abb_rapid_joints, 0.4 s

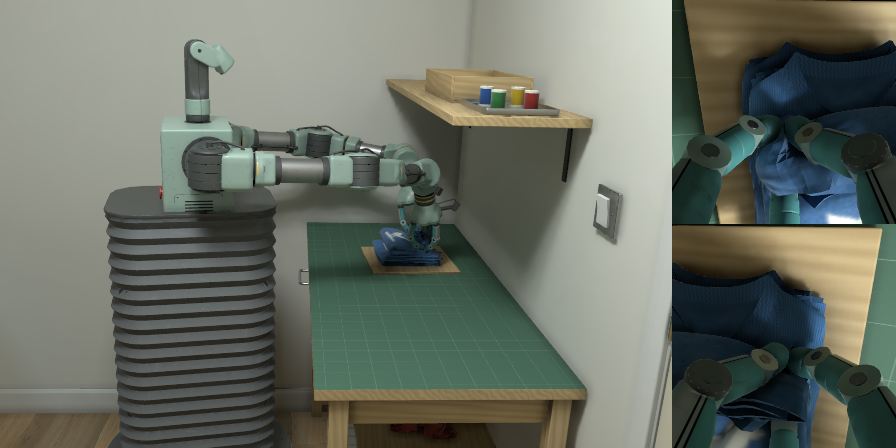R joints 89 2 -103 45 -102 74 -34, 682 9 72, 21 21 -96, -53 -79 -29, 6, tips 0 -5 148, 3 8 148, -17 10 143. L joints 86 18 -94 47 -104 81 -63, 694 139 73, 16 -24 -96, 37 -88 29, 3, tips 0 8 148, 7 -5 149, -10 -6 149. Torso joints 313. Base. Camera -7 -1765 672, 21 94 -28, 98 -22 3
T_ROB_R: MoveAbsJ [88.7,2.4,-102.6,45.1,-101.8,74.2,-34.4], vmax, fine, tool0;
T_ROB_R: g_MoveTo 5.8;
T_ROB_R: Set_thumb [0.0,-4.9,147.5];
T_ROB_R: Set_index [3.1,8.1,148.1];
T_ROB_R: Set_middle [-16.5,9.6,142.6];
T_ROB_L: MoveAbsJ [86.0,18.3,-93.7,47.0,-104.5,81.3,-63.1], vmax, fine, tool0;
T_ROB_L: g_MoveTo 3.3;
T_ROB_L: Set_thumb [0.0,8.4,148.3];
T_ROB_L: Set_index [7.4,-4.6,149.2];
T_ROB_L: Set_middle [-10.4,-5.6,148.7];
Set_torso [313.3];
Set_base [0.0,0.0,0.0];

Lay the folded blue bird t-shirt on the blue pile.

T_ROB_R: MoveAbsJ [89.5,2.6,-102.6,45.8,-102.0,74.5,-34.0], vmax, fine, tool0;
T_ROB_R: g_MoveTo 54.9;
T_ROB_R: Set_thumb [0.0,-37.5,146.0];
T_ROB_R: Set_index [32.9,18.5,146.5];
T_ROB_R: Set_middle [-32.1,18.1,147.3];
T_ROB_L: MoveAbsJ [86.5,18.3,-93.8,47.2,-104.6,81.4,-63.0], vmax, fine, tool0;
T_ROB_L: g_MoveTo 55.3;
T_ROB_L: Set_thumb [0.0,37.7,146.1];
T_ROB_L: Set_index [33.5,-19.7,145.2];
T_ROB_L: Set_middle [-32.4,-19.0,145.8];
Set_base [0.0,-0.1,0.0];
